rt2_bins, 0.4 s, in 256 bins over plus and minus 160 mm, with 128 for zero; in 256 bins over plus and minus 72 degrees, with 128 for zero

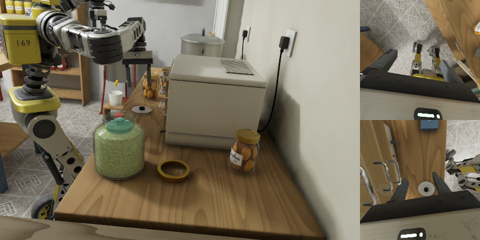R 262 -358 153, -3 -21 -98, -85 52 -8, 62. L 306 151 262, 0 0 -100, 0 -100 0, 110. Base. Camera -222 -1238 459, 57 72 -41, 80 -59 8

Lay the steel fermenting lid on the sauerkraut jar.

0 147 152 102 122 131 153 95 128 128 128 128 128 128 0 128 128 128
